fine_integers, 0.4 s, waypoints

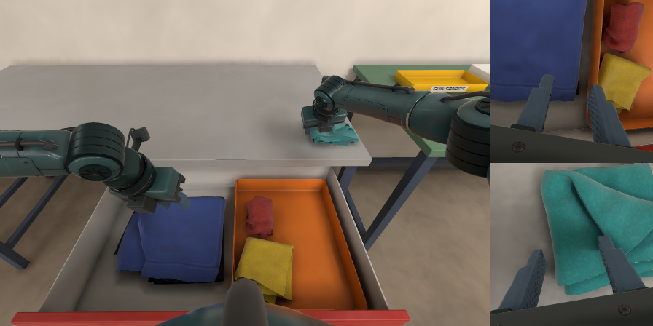R 727 -231 213, 53 -15 -84, 1 -98 18, 54. L 411 143 246, 30 -24 -92, -17 -97 19, 36. Base. Head 0 43. Camera 112 0 638, 73 0 -68, 0 -100 0
72704,-23056,21278,28584,827,8119,5444,41083,14334,24586,28740,-2068,4733,3625,0,0,0,-10,7507

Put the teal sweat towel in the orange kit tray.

72704,-23031,20653,28582,824,8130,5444,41079,14337,24581,28739,-2068,4731,3625,-3,8,0,-10,7503
